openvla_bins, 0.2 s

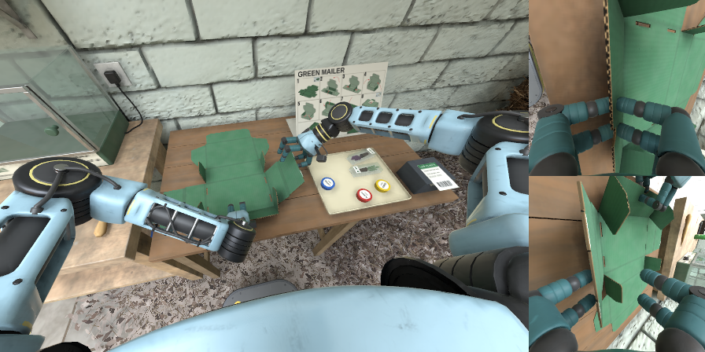R 76 -54 619, -70 53 49, -69 -31 -65, 53, tips 19 -34 117, 19 35 118, -19 35 118, -19 -35 118. L -83 144 593, -11 3 99, -16 -99 2, 0, tips 19 5 108, 19 -8 108, -19 -7 108, -19 6 108. Base. Head -12 54. Camera 592, 0 -59 -81

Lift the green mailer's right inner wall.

128 107 152 129 127 128 107 128 132 125 128 122 124 128 123 124 128 134 124 128 128 128 128 128 128 0 128 128 128 128 128 128 128 128 128 128 128 128 128 128 128 128 128
